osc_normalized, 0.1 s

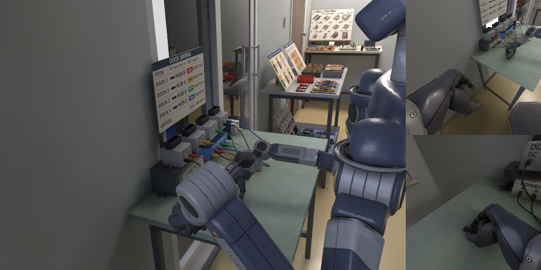R 487 -161 14, -23 61 -76, 94 35 0, 5, tips 16 33 125, 15 62 126, 6 44 74, -10 40 66, -21 39 60. L 363 302 273, -15 -34 -93, -91 42 -1, 15, tips 15 -26 124, 15 -68 126, 6 -43 74, -10 -40 66, -21 -39 59. Base. Camera 115 798 714, 42 -83 -38, -90 -43 -6

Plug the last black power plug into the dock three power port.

[0.000, 0.000, 0.000, 0.000, 0.000, 0.000, 1.00, 0.001, 0.009, 0.000, 0.001, -0.008, 0.000, 0.000, 0.000, 0.000, 0.000, 0.000, 0.000, 0.000, 0.000, 0.000, -0.002, 0.001, 0.000, 0.000, 0.000, 0.000, 0.70, 0.000, 0.000, 0.000, 0.000, 0.000, 0.000, 0.000, 0.000, 0.000, 0.000, 0.000, 0.000, 0.000, 0.000, 0.000, 0.000, 0.000, 0.000]
